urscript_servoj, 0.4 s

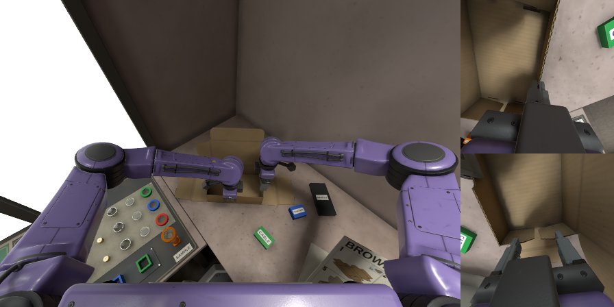R joints 91 35 63 96 -72 -75 -5, 492 -139 82, 2 0 -100, 100 -3 2, 72. L joints 83 16 69 95 -76 -80 13, 420 0 62, 0 0 -100, -100 4 0, 3. Torso joints 788. Base. Head 0 52. Camera 120 1 738, 62 0 -79, 0 -100 0
servoj([1.5905, 0.6079, 1.1058, 1.6802, -1.2571, -1.3099, -0.0938]) # right
rq_move(61) # right
servoj([1.4511, 0.2839, 1.2032, 1.6632, -1.3305, -1.4023, 0.2193]) # left
rq_move(248) # left
set_torso([0.788])
set_base([0.000, 0.000, 0.0000])
set_head([0.0012, 0.9074])

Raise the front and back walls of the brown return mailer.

servoj([1.5730, 0.5947, 1.1073, 1.6450, -1.2367, -1.3116, -0.1209]) # right
rq_move(59) # right
servoj([1.4399, 0.2780, 1.1995, 1.6437, -1.3394, -1.3925, 0.2237]) # left
rq_move(183) # left
set_torso([0.787])
set_base([0.000, 0.000, 0.0005])
